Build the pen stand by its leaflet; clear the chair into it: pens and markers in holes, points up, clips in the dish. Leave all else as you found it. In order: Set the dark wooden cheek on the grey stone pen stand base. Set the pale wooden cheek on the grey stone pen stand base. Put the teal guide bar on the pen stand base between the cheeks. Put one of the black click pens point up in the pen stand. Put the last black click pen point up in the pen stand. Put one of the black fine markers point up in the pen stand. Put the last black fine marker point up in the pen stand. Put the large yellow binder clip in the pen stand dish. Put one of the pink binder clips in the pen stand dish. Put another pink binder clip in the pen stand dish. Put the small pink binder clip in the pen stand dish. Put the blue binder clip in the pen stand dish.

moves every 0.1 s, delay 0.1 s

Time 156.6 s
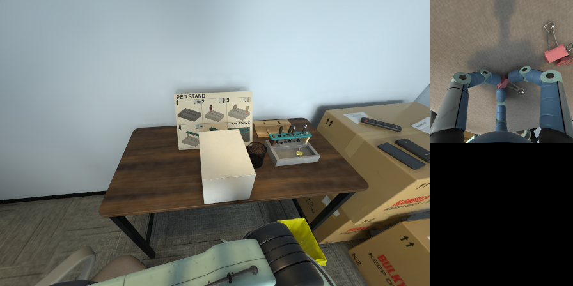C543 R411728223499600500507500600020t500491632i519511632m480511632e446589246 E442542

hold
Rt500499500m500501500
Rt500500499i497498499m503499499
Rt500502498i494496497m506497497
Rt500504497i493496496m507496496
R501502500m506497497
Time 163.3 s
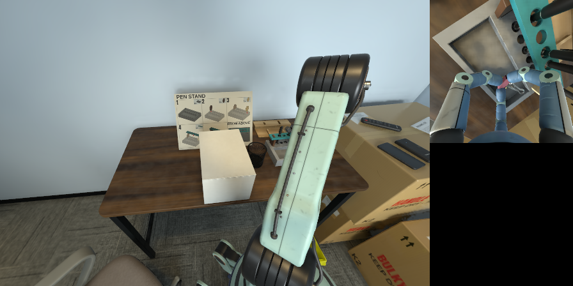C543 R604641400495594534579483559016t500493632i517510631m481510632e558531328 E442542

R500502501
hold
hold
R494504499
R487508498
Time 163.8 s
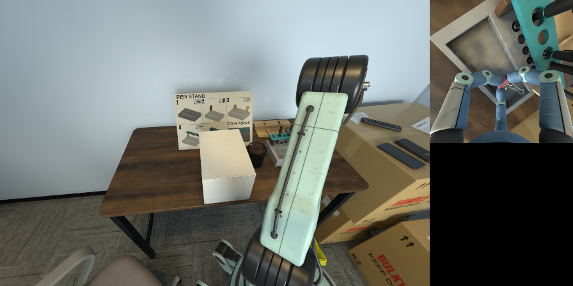C543 R604642400495594534579483559016t500493632i517510631m481510632e558531329 E442542

R485509498
R487509499
R491509499
R495509499i494499497
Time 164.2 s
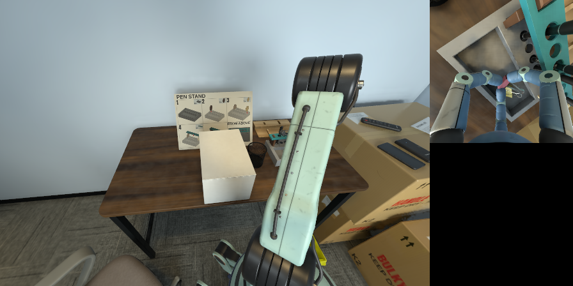C543 R598646400495594534579483559016t500493632i517510631m481510632e556531329 E442542

R498507499
R499505500
hold
hold
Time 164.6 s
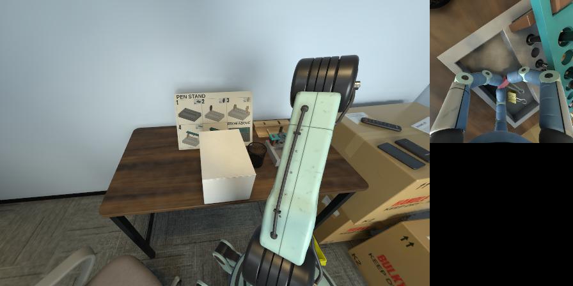C543 R597649399495594534579483559016t500493632i517510631m481510632e556532331 E442542

hold
Rt500501499i497499499m504499498
Rt500499500i499500500m501500500
Rt500498500i502501500m498501500
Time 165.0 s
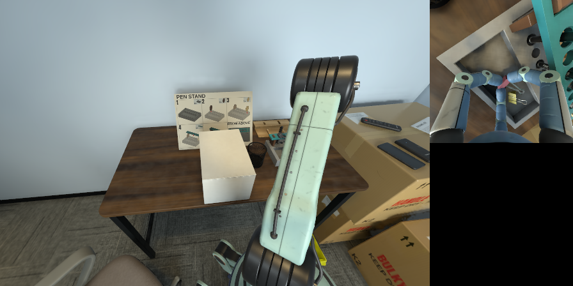C543 R597649399495594534579483559016t500493632i518510632m481510632e556532331 E442542

Rt500496500i503502500m496502500
Rt500483500i509506500m491506501
Rt500481502i510506502m490506503
Ri505503500m495503500
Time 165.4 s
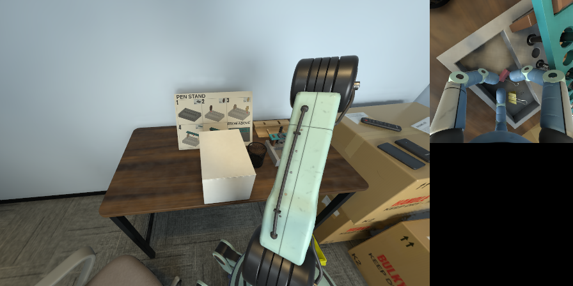C543 R597649399495594534579483559032t500482632i523513632m475514633e556532331 E442542

Rt500494500i499500500m502499499
hold
Ri498499500
Rt500499500
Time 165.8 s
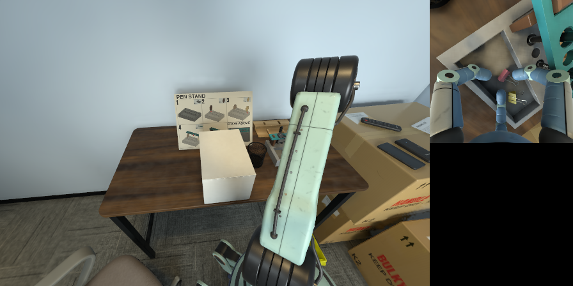C543 R597649399495594534579483559041t500473632i525515632m475514632e556532331 E442542

hold
R501495500
R501488499
R500482497
R500479496
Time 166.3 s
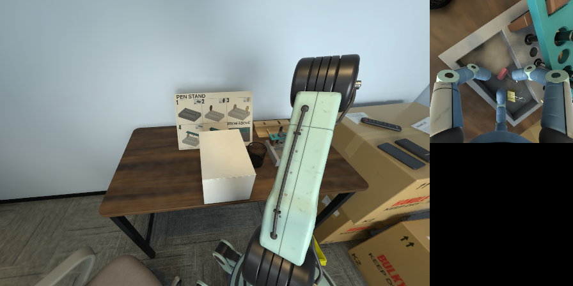C543 R597647399495594534579483559041t500472633i524514632m475514632e555531329 E442542

R501482497
R501487498
R500493499
hold
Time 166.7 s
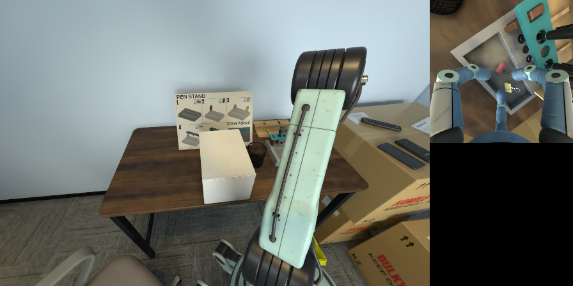C543 R597639398495594534579483559041t500472633i524514632m475514632e553528326 E442542

hold
hold
R496490497499498500500t500496500i503502500m497502500
R490480492498496500500
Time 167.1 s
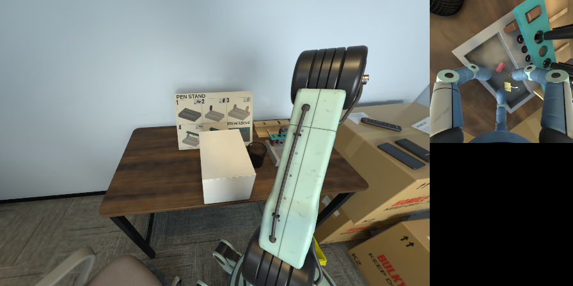C543 R596637397495594533578483560042t500471633i525515632m475514632e552527324 E442542

R480474487497492500500
R470472485495487500500
R460471482493483499500i501500500
R452472479492480499500
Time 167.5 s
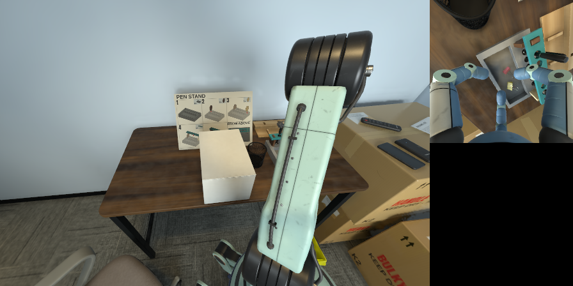C543 R587627392491596528569486571048t500468633i527516633m473516632e546522319 E442542

R448474478491478499500
R446476477491477499500
R446478477491478498500
R445480477491477498500
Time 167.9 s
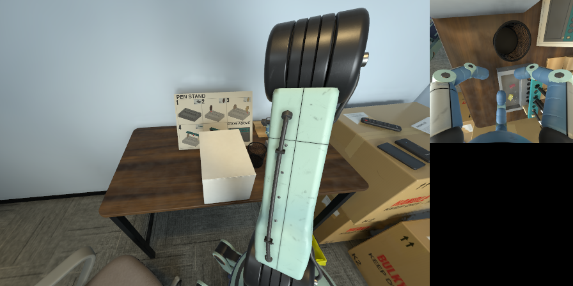C543 R564616381488598513543494590048t500468633i528516633m472516632e534516308 E442542

R443481478492477499500
R442482479493476499500
R441485480494476500500
R441487480495476500500
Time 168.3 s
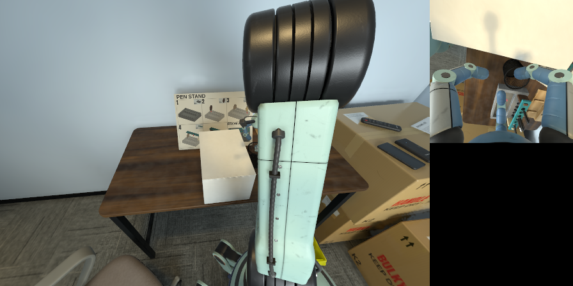C543 R540608371490599499509502600048t500468633i528516633m472516632e524513296 E442542

R441489480496477501500
R440490478496476501500
R440493477496476502500
R441496477495476502500
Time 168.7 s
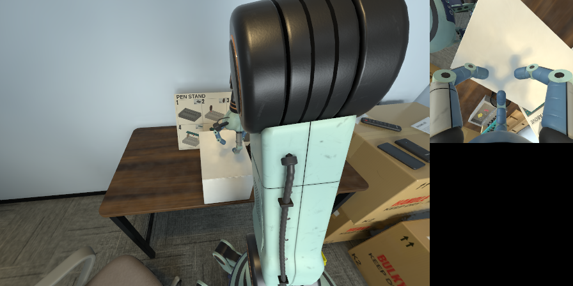C543 R512603360493599489471509595048t500468633i528516633m472516632e519511285 E442542

R441500475495475503500
R441504473495475503500
R443509471495475503500
R445514470494476502500
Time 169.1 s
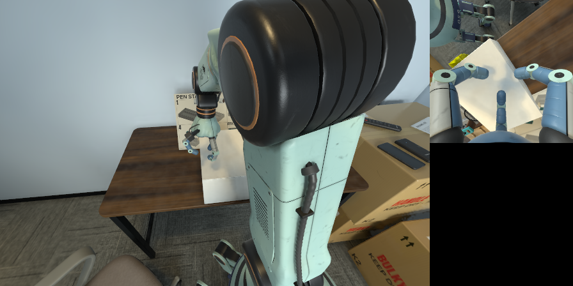C543 R490604349496598481442513580048t500468633i528516633m472516632e519511284 E442542

R447520469494476502500
R448525467494476501500
R451529466494477501500
R454533466494478500500
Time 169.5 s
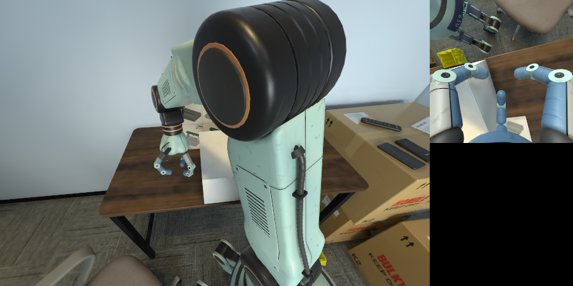C543 R469613335504596473418519554048t500468633i528516633m472516632e514513289 E442542

R458535466495479500500
R460538465495479500500
R463539465496480500500
R465541464497480500500
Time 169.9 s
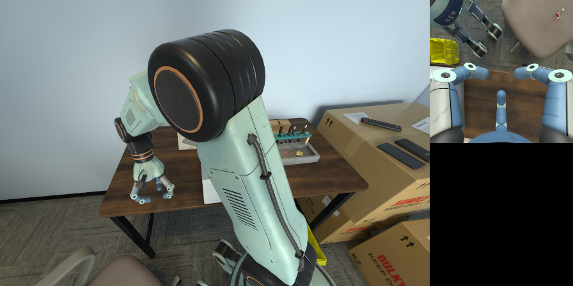C543 R452628320515594469406523524048t500468633i528516633m472516632e501519296 E442542

R466543463498480500500
R467544462498480501500
R468544462499479502500
R470543463500480503500
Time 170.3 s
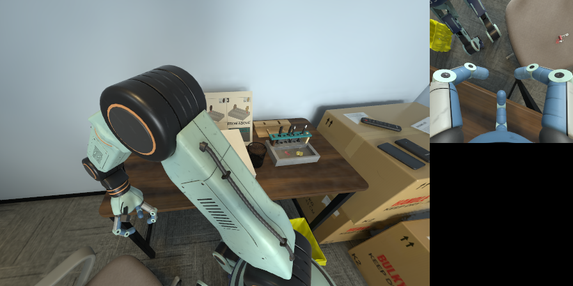C543 R438646304525593473403525495048t500468633i528516633m472516632e484528297 E442542

R470543462500480503500
R470542462501479504500
R469542461501479506500
R469541461501479507500
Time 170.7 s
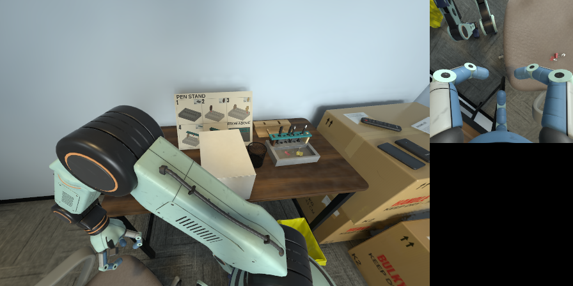C543 R426664288528594483409521465048t500468633i528516633m472516632e468540292 E442542

R470540460502479507500
R470540459502480508500
R469540457501479509500
R470538457501479509500
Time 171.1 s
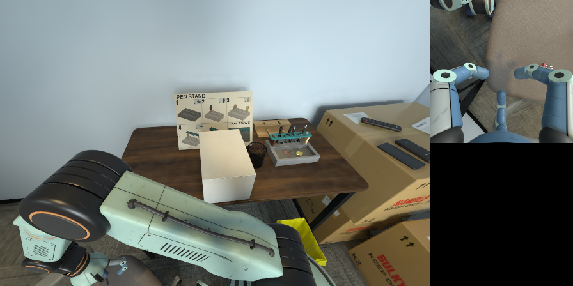C543 R413682271523597493422514439048t500468633i528516633m472516632e456553281 E442542

R471538456501480510500
R473537456500481510500
R476535458500482510500
R479534460500483509500
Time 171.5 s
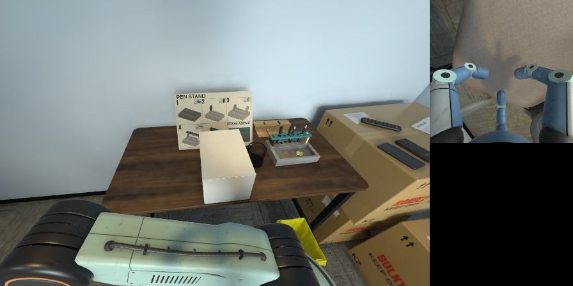C543 R401697253512599499442506419048t500468633i528516633m472516632e449568268 E442542

R483532466499486508500
R487530472499489507500
R491526481500492505500
R495522488500495504500
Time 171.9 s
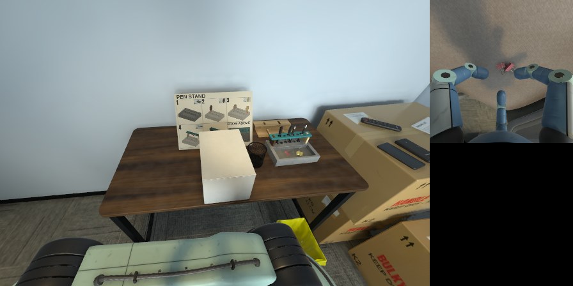C543 R394710239502600500459501409048t500468633i528516633m472516632e446580259 E442542

R498516494
R500510497
hold
R500501500
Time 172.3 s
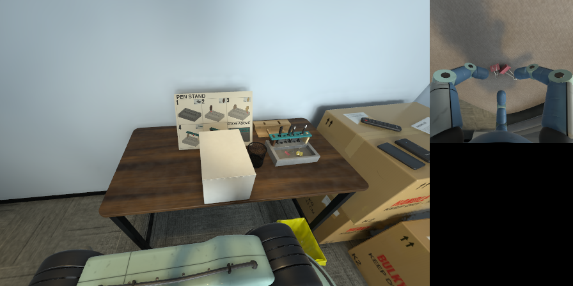C543 R393716237500600500461500408048t500468633i528516633m472516632e445586256 E442542

hold
hold
R500509499502500501500
R500518498503501502500
R500521498503501503500
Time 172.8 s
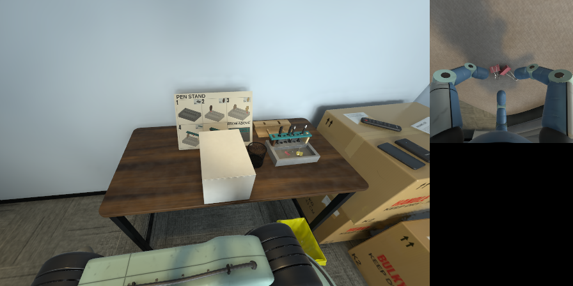C543 R393719237499600502461501408048t500468633i528516633m472516632e444587255 E442542

R500518498503501503500
R500514499502501502500
R500512500
R499509500
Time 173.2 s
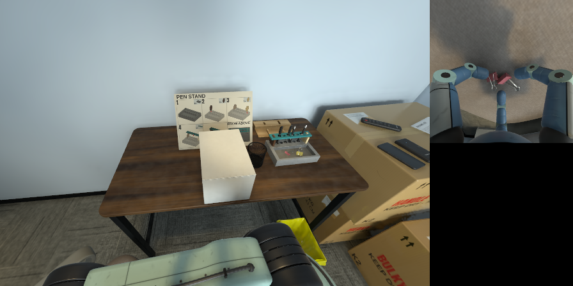C543 R393726236496600505460503409048t500468633i528516633m472516632e444594253 E442542

R500506500
hold
R500503501
Ri501501502
Ri501501503
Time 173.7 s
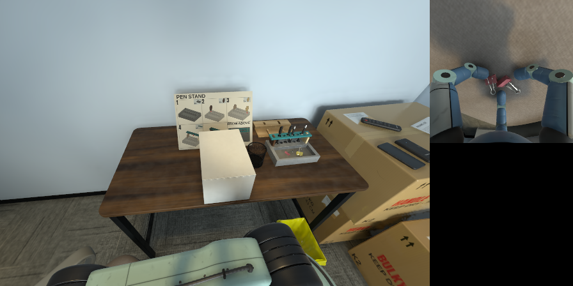C543 R393728236496600505460503409048t500468633i527516631m472516632e444596253 E442542

hold
R500503501
R500505501i501501503
Ri501501504
hold
Ri502502505
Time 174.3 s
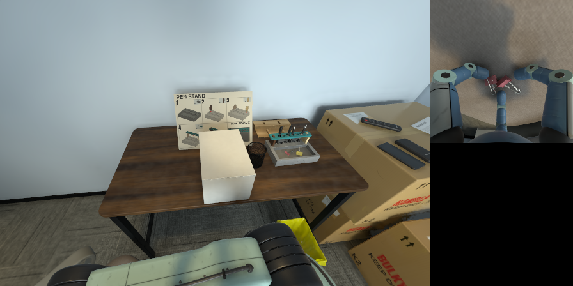C543 R393728236496600504459502409047t500468633i527515631m472516632e444596253 E442542

hold
Rt500505500i497499503m504498500
Ri497498502
Rm504498500
Rt500506500i497498501m504498500
Rm504498500
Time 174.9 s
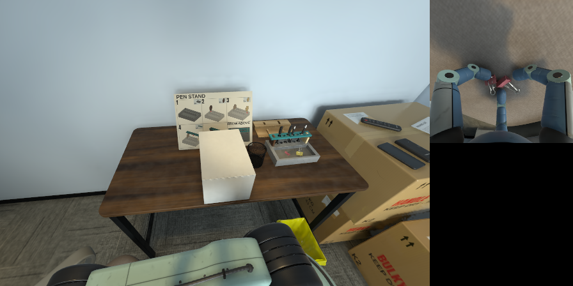C543 R393728236496600504459502409040t500473633i525514631m476514632e444596253 E442542

Ri497499502m504498500
Rt500502500i498499502m504498500
Rt500502500i498499502m504497500
Rt500502500i498499502
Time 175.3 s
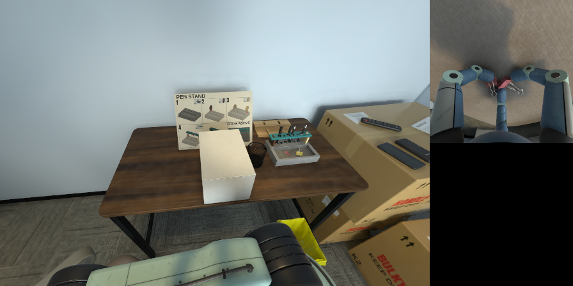C543 R393728236496600505459503409032t500477632i523513630m480512632e444596253 E442542

Rt500503500i502501502m504498500
Rm504498500
Rt500503500
Rt500503501m499500501
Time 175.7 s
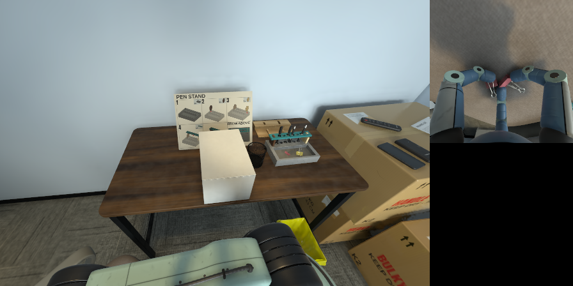C543 R393728236496600505459503409026t500481632i522513630m485509632e444597253 E442542

Rt500503501
Rt500503501
Rt500503501
Rt500503500
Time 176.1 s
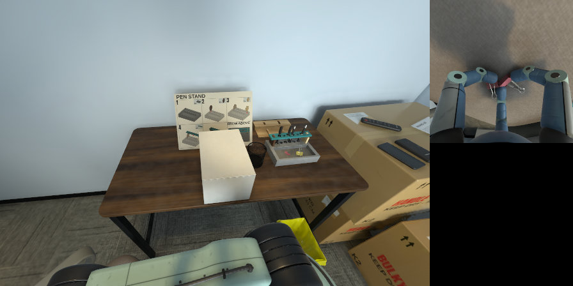C543 R393728236496600505460503409024t500484632i522513630m485509632e444597253 E442542

Rt500503500
Rt500499499i500500501m502499499
Rt500500499i497498500m505497498
Rt500502498i494497499m508496496
